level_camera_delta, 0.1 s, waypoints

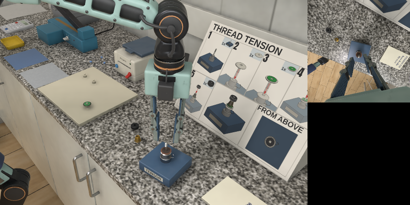R 30 497 576, -1 100 0, 99 1 -17, 35. Base. Camera 621, 0 58 82, 100 0 0

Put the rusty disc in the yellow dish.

R500525500500499500500 B500500500
